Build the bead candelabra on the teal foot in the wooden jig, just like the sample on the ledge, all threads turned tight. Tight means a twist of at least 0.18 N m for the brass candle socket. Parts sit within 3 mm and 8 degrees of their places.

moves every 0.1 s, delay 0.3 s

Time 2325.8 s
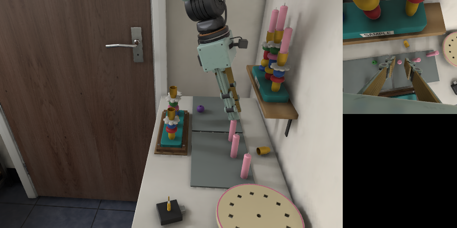C533 R549616436532594489467500406036e449457399

R500516500
R500530500
R501533500
R500522499
R500510500
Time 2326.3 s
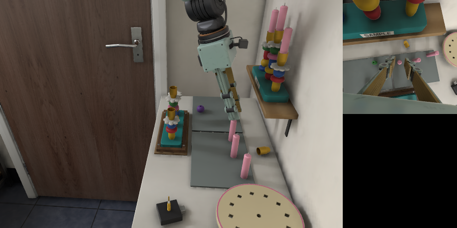C533 R549620436532594489467500406036e451460400

hold
hold
R500500500500500500478
hold
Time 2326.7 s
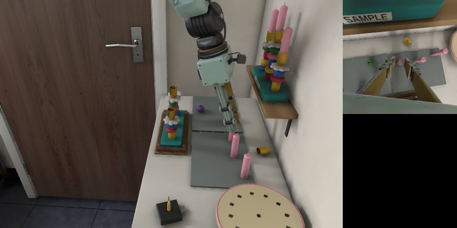C533 R550628436532594488467500406036e453464401

hold
hold
hold
hold
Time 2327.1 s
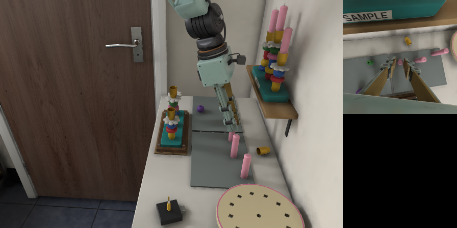C533 R550628436532594488467500406019e453464401

R500500500500500500493
R500500500500500500504
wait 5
R500490500
R500484500
R499490500
R500505500500500500500
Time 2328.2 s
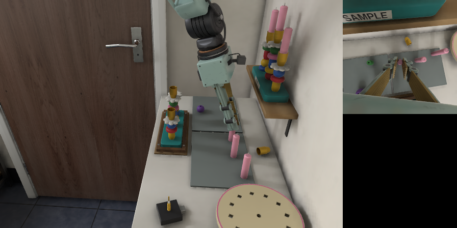C533 R550627436532594488467500406018e452463401

R501512500
R500510500
R500506500
hold
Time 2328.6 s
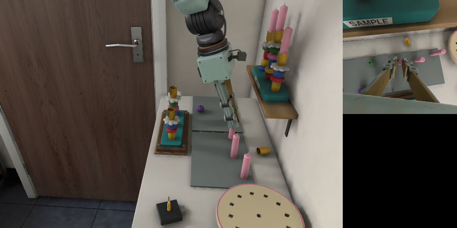C533 R550626436532594488467500406018e452463401

hold
hold
R500501500500500500511
hold
R500500500
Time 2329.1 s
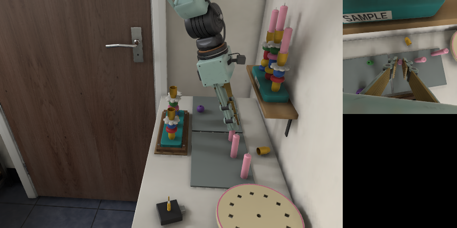C533 R550628436532594489467500406018e453464401

hold
hold
hold
hold
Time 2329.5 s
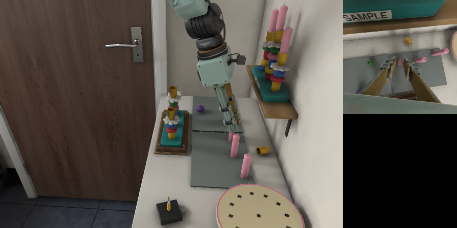C533 R550628436532594489467500406030e453464401

R500483500
R500468500500500500506
R499466500
R500480500
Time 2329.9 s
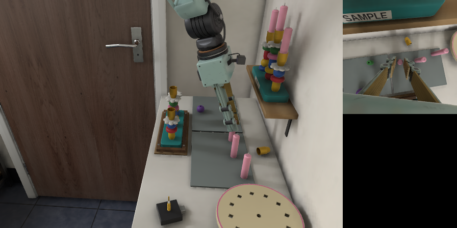C533 R550626436532594488467500406030e452462401

R499493500
R500497500
hold
hold
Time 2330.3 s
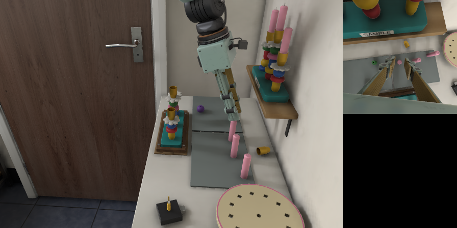C533 R549616436532594489467500406036e449456399

hold
hold
R500515500
R500529500
R501533500
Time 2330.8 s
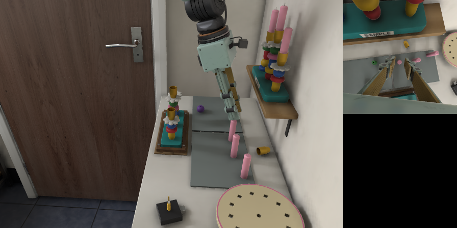C533 R549616436532594489467500406036e449457399

R500522500
R500510500
R499504500
hold
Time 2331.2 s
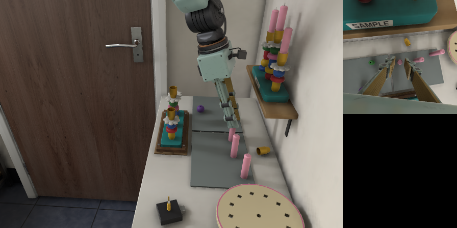C533 R550626436532594488467499406036e453463401

R500499500500500500478
R500501500
hold
hold
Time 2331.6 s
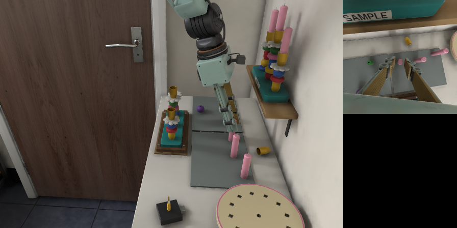C533 R550628436532594488467500406036e453464401

hold
hold
hold
R500500500500500500493
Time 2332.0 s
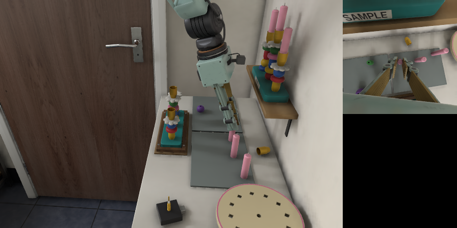C533 R549628436532594488467500406018e453464401

R500500500500500500504
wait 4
R500490500
R500484500
R499490500
R500504500
R501511500
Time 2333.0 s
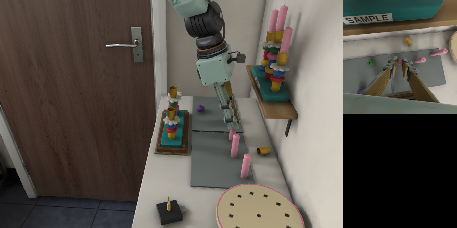C533 R549624436533594488467500406018e452462401

R501510500
R500507500
hold
hold
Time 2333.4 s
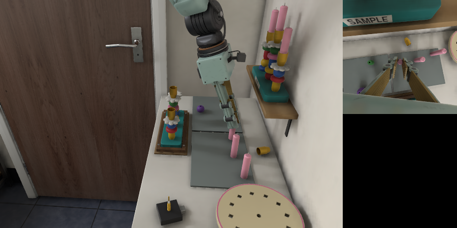C533 R550627436532594488467500406018e453464401

hold
R500500500500500500511
R500500500
hold
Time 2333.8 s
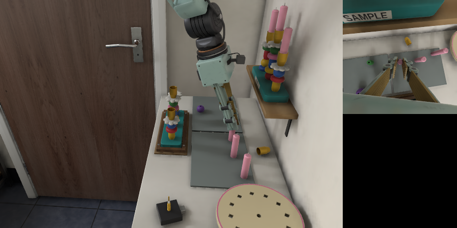C533 R549628436532594488467500406018e453464401

hold
hold
hold
hold
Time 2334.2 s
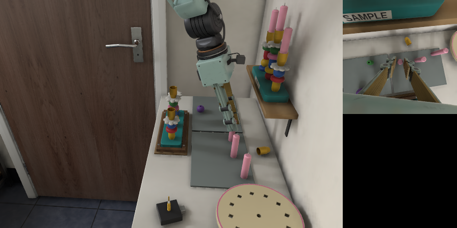C533 R549628436532594488467500406030e453464401

hold
R500483500
R500468500500500500506
R499466500
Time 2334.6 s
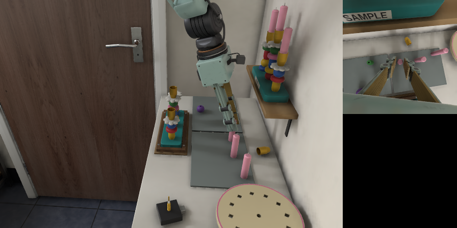C533 R549628436532594488467500406030e453464401

R500480500
R501493500
hold
hold
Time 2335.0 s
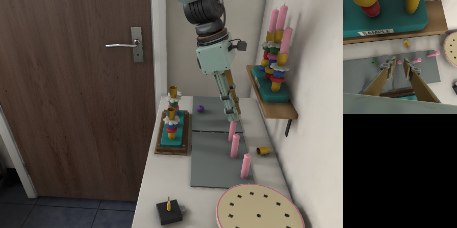C533 R549616436533594489467500406036e449457399

hold
hold
hold
R500515500
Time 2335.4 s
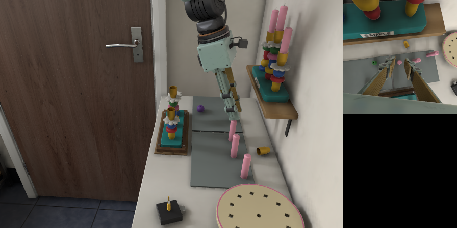C533 R549616436532594488467500406036e449457399

R500530500
R500533500
R499522499
R500509500
R500505500
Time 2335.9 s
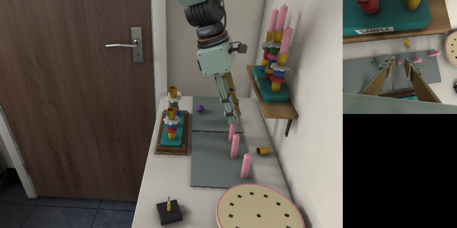C533 R550624436532594488467499406036e452462401

hold
R500500500500500500478
R500500500
hold
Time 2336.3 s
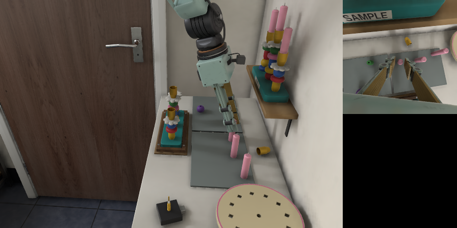C533 R549628436532594488467500406036e453464401

hold
hold
hold
R500500500500500500493
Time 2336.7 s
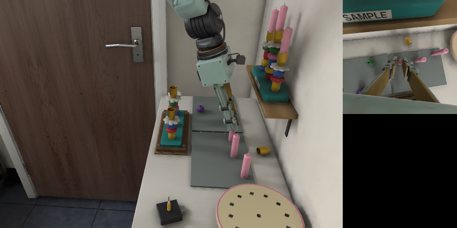C533 R549628436532594488467500406018e453464401

R500500500500500500504
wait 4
R500491500
R500484500
R500490500
R501504500
R501512500
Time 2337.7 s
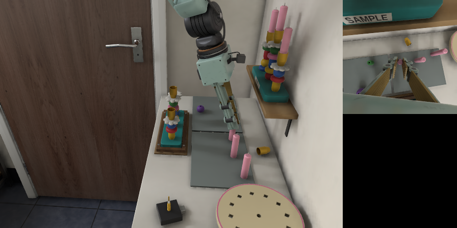C533 R549624436533594488467500406018e452462401

R500510501
R500506501
hold
hold
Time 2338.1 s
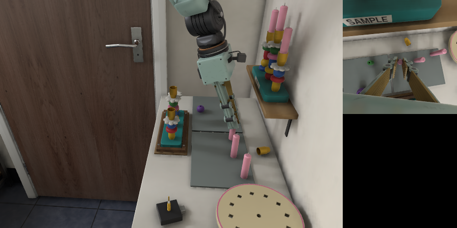C533 R550627436532594488467500406018e453464401

hold
R500500500500500500511
hold
hold
hold
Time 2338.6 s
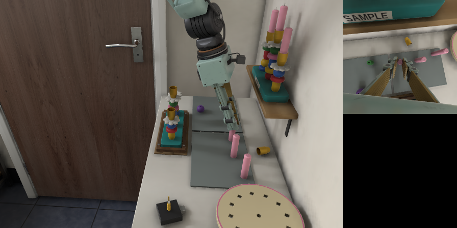C533 R550628436532594488467500406018e453464401

hold
hold
R500483500
R500468500500500500506
R499467499
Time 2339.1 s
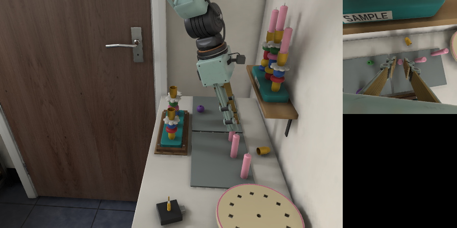C533 R550628436533594488467500406030e453464401

R500480500
R500493500500500501500
hold
R500500500
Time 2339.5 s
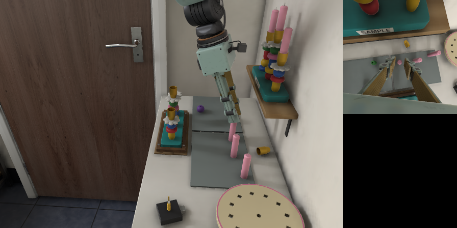C533 R549617436533594489467500406036e449457399

hold
hold
hold
R501516500
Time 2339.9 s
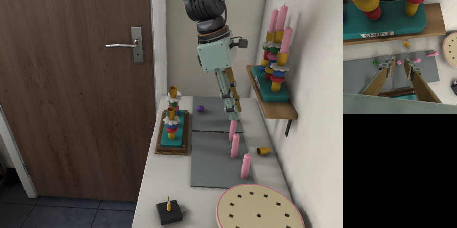C533 R549616436532594489467500406036e449456399

R501530500
R501533500
R499522499
R500510500
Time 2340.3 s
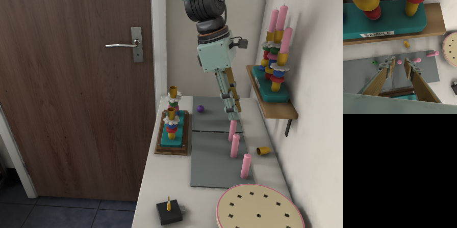C533 R550622436532594489467500406036e451460400

R500505500
hold
R499499500500500500478
hold
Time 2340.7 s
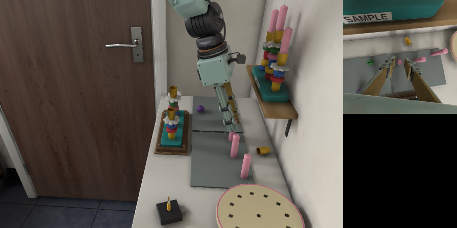C533 R550628436532594489467500406036e453464401

hold
hold
hold
hold
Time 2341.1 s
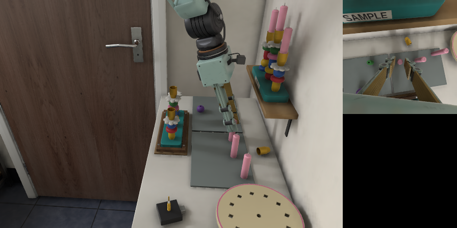C533 R549628436532594489467500406027e453464401

hold
R500500500500500500493
R500500500500500500504
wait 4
R500491500
R500484500
R500490500
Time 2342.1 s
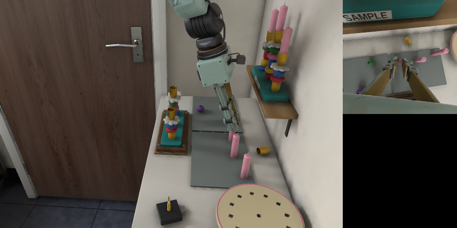C533 R549628436532594489467500406018e453464401

R501504500
R501512500
R500510500
R500506501
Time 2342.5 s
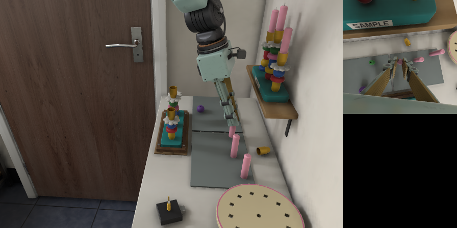C533 R550625436532594489467500406018e452462401

hold
hold
hold
R500501499500500500511
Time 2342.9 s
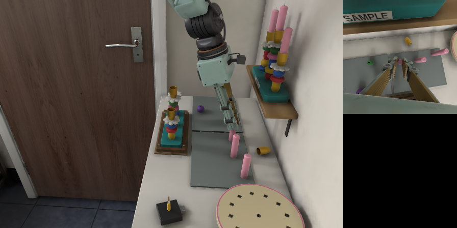C533 R550628436532594489467500406018e453464401

hold
R500500500
hold
hold
hold
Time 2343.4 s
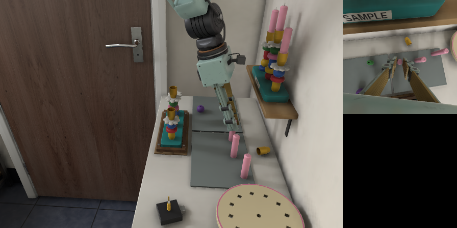C533 R550628436532594489467500406030e453464401

hold
hold
hold
R500483500
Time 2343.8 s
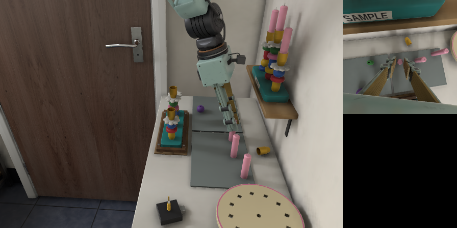C533 R550628436532594489467500406030e453464401

R500468500500500500506
R499467500
R500481500
R500493499
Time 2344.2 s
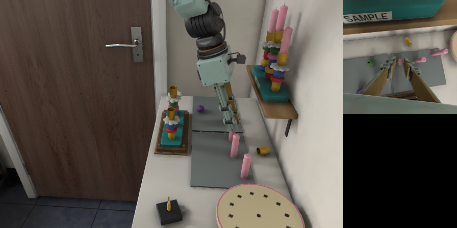C533 R550624436533594489467500406030e451460400

hold
hold
hold
hold
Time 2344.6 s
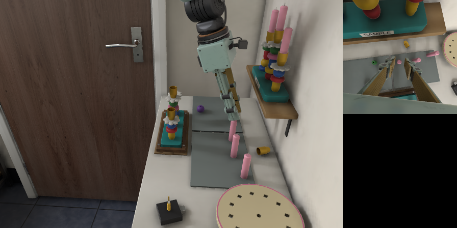C533 R549616436532594489467500406036e449456399

hold
R500515501
R501529501
R501533501
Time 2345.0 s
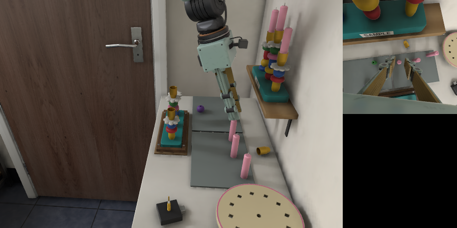C533 R549616436532594489467500406036e449456399

R500522500
R500510500
hold
hold
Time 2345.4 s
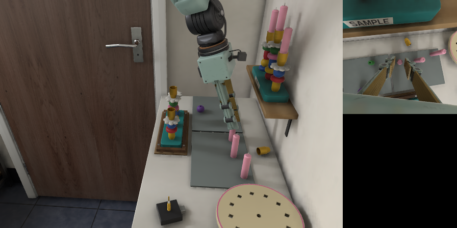C533 R550627436532594488467500406036e453464401

R499499500500500500478
hold
R500500500
hold
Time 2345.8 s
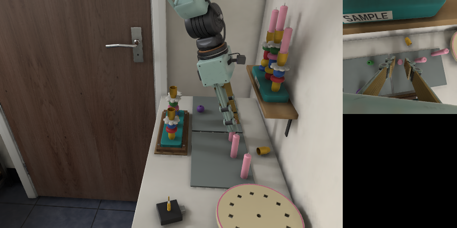C533 R550628436532594488467500406036e453464401

hold
hold
hold
hold
hold
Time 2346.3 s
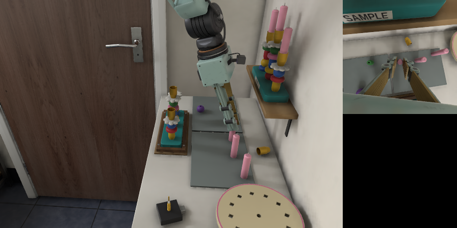C533 R550628436532594488467500406019e453464401

R500500500500500500493
R500500500500500500504
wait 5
R500491500
R500484500
R499490500
R500504500
R501512500500500500500
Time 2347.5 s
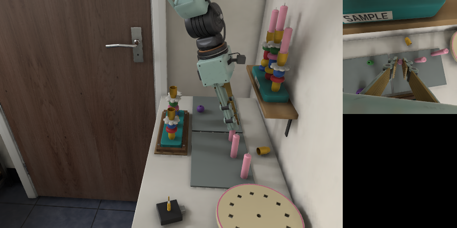C533 R550626436533594488467500406018e452462401

R500510500
R500506500
hold
hold
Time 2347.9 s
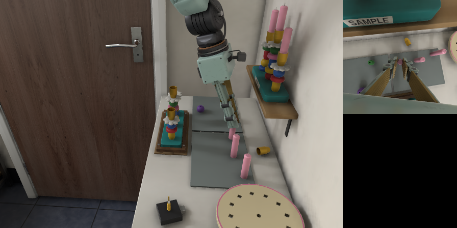C533 R550627436532594488467500406018e453464401

hold
R500501500500500500511
hold
R500500500
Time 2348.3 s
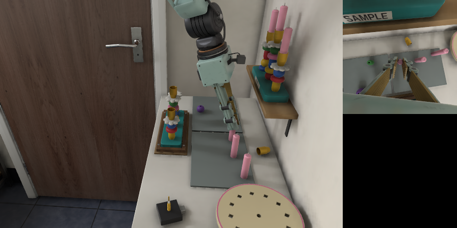C533 R550628436532594489467500406018e453464401

hold
hold
hold
hold
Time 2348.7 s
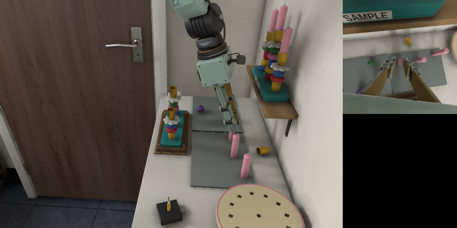C533 R550628436532594489467500406030e453464401

R500483500
R500468500500500500506
R499467499
R500481500
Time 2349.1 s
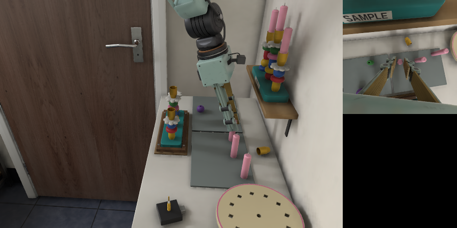C533 R550626436532594489467500406030e452462401

R500493500
hold
hold
hold
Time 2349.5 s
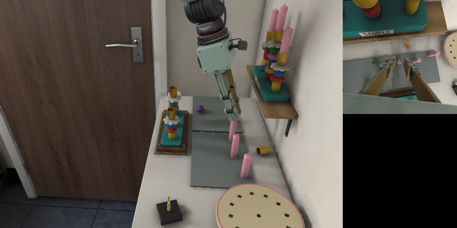C533 R549616436532594489467500406036e449456399

hold
hold
R500515500
R500529500
R501533500
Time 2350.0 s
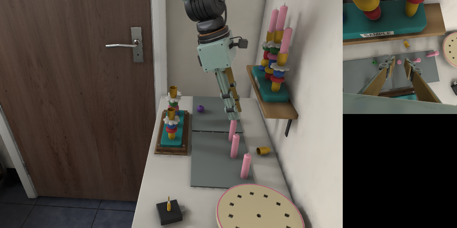C533 R549616436532594489467500406036e449456399

R500523500
R500510501
hold
hold
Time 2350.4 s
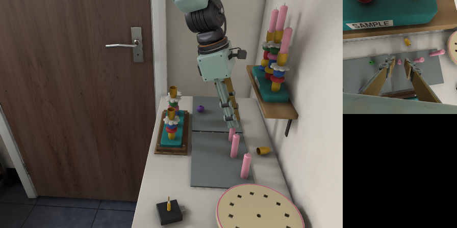C533 R550626436532594488467500406036e453463401

R500500499500500500478
hold
R500500500
hold
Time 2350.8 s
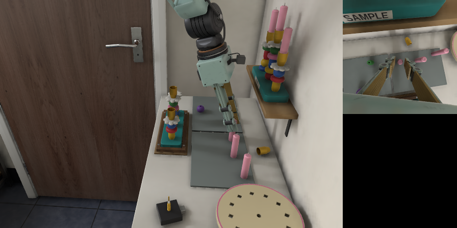C533 R550628436532594489467500406036e453464401

hold
hold
hold
R500500500500500500493
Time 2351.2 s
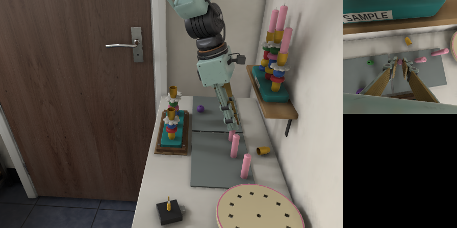C533 R550628436532594488467500406018e453464401

R500500500500500500504
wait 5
R500491500
R500484500
R499490499
R500504499
R501511500
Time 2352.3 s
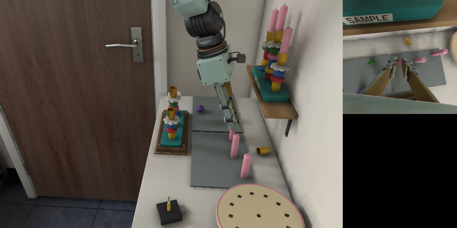C533 R549624436533594489467500406018e452462401

R500510500
R500507500
R500503500
hold
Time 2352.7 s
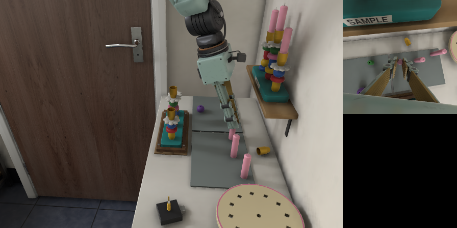C533 R550627436532594488467500406018e453463401

hold
R500500500500500500511
hold
hold
